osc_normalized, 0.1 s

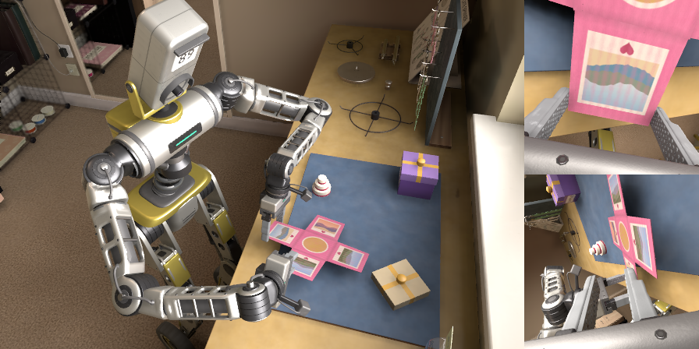R 499 -60 185, -18 85 -50, 11 -49 -87, 30. L 334 73 59, 7 -29 -95, 20 -93 30, 91. Base. Camera 854 -546 1073, -47 54 -70, 78 63 -5

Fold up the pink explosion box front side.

[-0.006, 0.038, -0.020, 0.000, 0.000, 0.000, 0.45, -0.002, 0.023, 0.044, -0.080, -0.014, 0.001, -0.61, 0.000, 0.000, 0.000]
